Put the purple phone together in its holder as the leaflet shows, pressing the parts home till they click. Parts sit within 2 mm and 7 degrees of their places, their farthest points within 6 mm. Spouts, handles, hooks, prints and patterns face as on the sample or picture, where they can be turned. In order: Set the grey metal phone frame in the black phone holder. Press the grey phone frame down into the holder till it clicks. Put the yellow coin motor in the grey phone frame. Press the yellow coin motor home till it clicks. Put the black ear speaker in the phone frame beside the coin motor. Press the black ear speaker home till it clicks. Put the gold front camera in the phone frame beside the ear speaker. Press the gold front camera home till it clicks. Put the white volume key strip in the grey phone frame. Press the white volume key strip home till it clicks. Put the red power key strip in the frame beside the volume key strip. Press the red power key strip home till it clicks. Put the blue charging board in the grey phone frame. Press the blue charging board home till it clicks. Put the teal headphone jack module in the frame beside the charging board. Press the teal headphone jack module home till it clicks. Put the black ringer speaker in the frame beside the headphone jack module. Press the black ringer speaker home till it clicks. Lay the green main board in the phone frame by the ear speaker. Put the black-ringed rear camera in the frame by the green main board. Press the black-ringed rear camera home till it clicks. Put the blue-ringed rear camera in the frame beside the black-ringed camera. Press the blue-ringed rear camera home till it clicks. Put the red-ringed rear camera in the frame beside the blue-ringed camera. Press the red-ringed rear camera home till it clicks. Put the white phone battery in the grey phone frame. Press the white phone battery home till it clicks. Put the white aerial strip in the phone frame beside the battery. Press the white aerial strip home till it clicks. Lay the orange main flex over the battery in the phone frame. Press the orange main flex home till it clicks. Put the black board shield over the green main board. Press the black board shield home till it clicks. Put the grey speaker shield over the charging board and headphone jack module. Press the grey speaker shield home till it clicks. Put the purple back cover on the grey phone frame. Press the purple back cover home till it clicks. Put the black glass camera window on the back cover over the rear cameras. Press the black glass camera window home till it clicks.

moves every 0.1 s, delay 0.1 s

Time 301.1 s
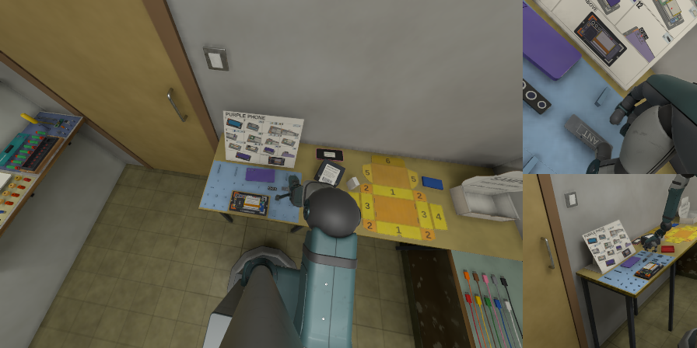C566 R541720327501600499512500599016t517525606i517569608m506543574e536585267 E600566

hold
hold
R498503500
R497507500
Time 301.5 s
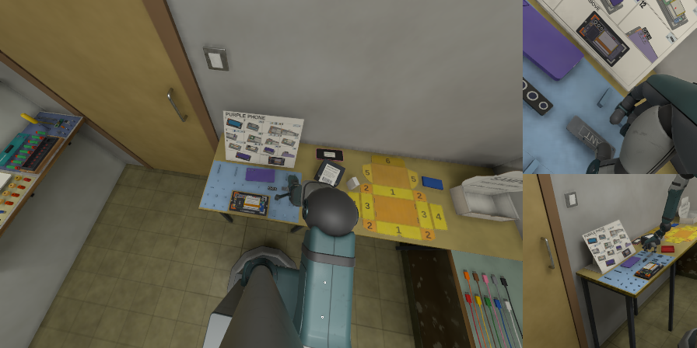C566 R540721327501600500512500599016t517525606i517569608m506543574e536586267 E600566

R497510499
R497511499
R498510499
R499506500
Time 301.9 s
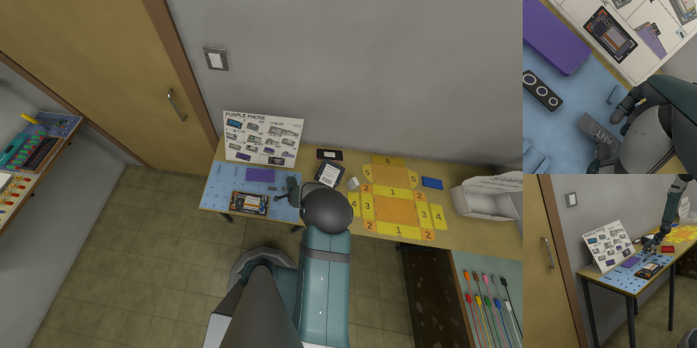C566 R539726327501600499512500599016t517525606i517569608m506543574e535590268 E600566

hold
hold
Rt500505500i500495500
hold
Rt501504500i501495500
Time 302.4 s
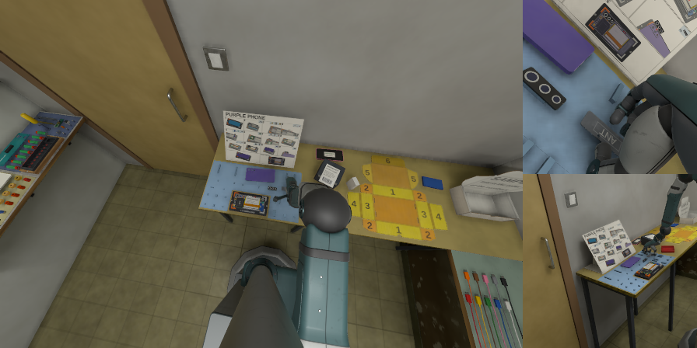C566 R539727327501600500512500599015t517526607i517568608m506543574e535591268 E600566

Ri501494500
Rt501501500
Rt500502500i500494500
Rt499499499i500498499
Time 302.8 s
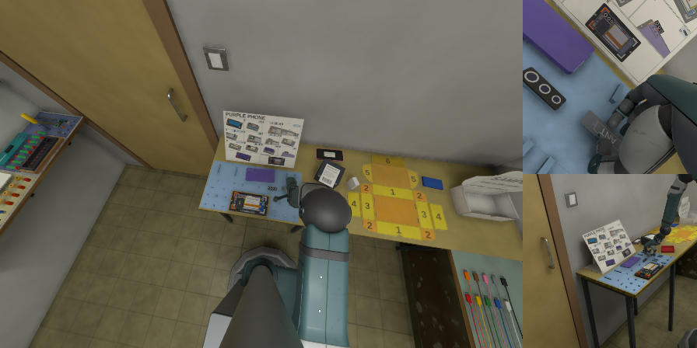C566 R539727327501600500512500599008t518530607i518562609m506543574e535591268 E600566

Rm500500498
Rt500500499m500500497
R500498500t500502499i500498499
R500494499m500500498
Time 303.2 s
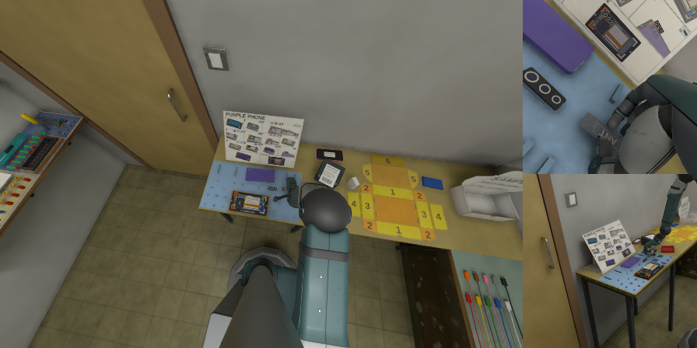C566 R539727327501600500512500599008t517528606i518560608m506543572e535591268 E600566

R499489496
R499485492
R498484485
R496485479500500500500
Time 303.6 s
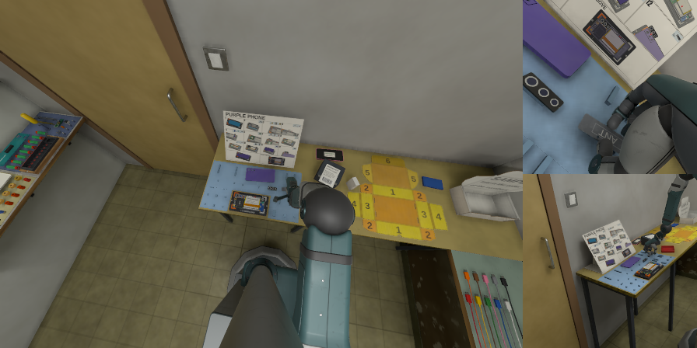C566 R539722325501600500512500599007t517529606i518561608m506543571e535587267 E600566

R496489478
R497494482
R498498490
R499500496
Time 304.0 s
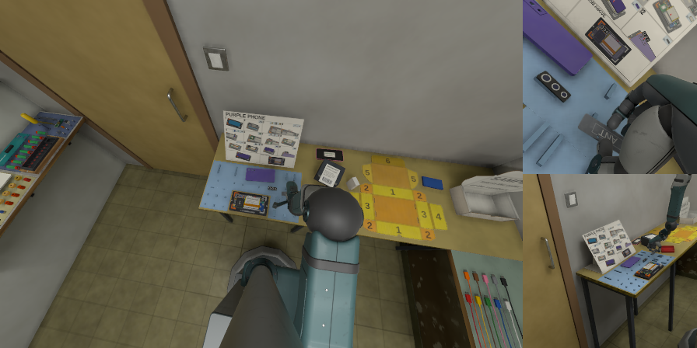C566 R537718317501600500512500599007t517529606i518561608m506543571e535580265 E600566

hold
hold
B496500500
B485500500
